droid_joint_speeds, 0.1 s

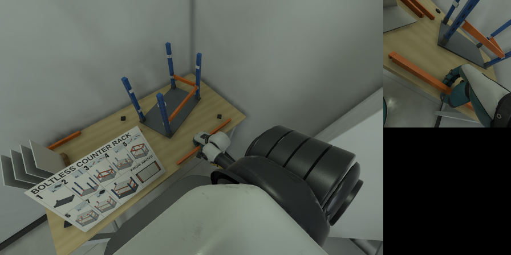R joints -23 17 100 13 -41 4, 312 -317 21, 0 0 -100, 100 1 0, 23, tips 15 28 124, 24 65 125, 6 66 125, -10 40 66, -22 39 60. Torso joints 461. Base. Head -38 57. Camera 43 -48 809, 42 -33 -84, -62 -78 0

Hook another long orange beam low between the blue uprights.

[0.01, -0.02, -0.06, 0.00, 0.05, -0.03, 0.76, 0.000, 0.000, 0.000, 0.000, 0.000, 0.000, 0.000, 0.000, 0.000, 0.000, 0.000, 0.000, 0.000, 0.000, 0.000, 0.000, 0.000, 0.000, 0.00, 0.00, 0.00]
